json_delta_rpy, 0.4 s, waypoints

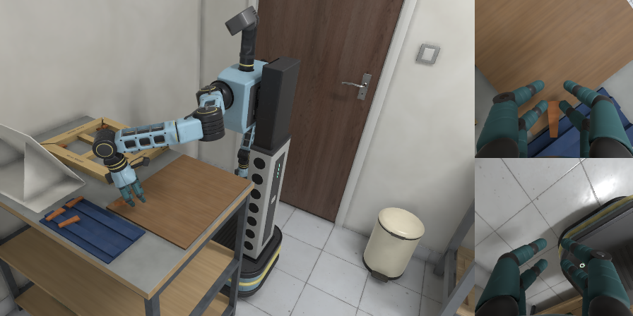R 149 -281 373, 0 0 -100, -83 56 0, 20, tips 19 -18 131, 19 18 131, -19 18 131, -19 -18 131. L 83 636 909, -21 -24 -95, -78 62 1, 27, tips 19 22 131, 19 -22 131, -19 -17 133, -19 16 133. Base. Camera -586 1259 1634, 38 -76 -53, -87 -49 8

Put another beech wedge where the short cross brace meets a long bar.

{"right": {"position": {"x": 0.0, "y": 0.1, "z": 0.2}, "thumb": {"thumb_x": 0.0, "thumb_y": -0.2, "thumb_z": 0.0}, "index": {"index_x": 0.0, "index_y": 0.0, "index_z": 0.3}, "middle": {"middle_x": 0.0, "middle_y": 0.0, "middle_z": 0.3}, "ring": {"ring_x": 0.0, "ring_y": -0.1, "ring_z": 0.3}}, "left": {"position": {"x": 87.2, "y": -68.2, "z": 9.7}, "rotation": {"roll": -0.9, "pitch": 0.1, "yaw": -35.9}, "index": {"index_x": 0.0, "index_y": 0.0, "index_z": -0.1}, "middle": {"middle_x": 0.0, "middle_y": 12.5, "middle_z": -3.5}, "ring": {"ring_x": 0.0, "ring_y": -12.3, "ring_z": -3.5}}, "base": {"forward": -0.2, "left": 0.0, "turn_left": 0.0}}
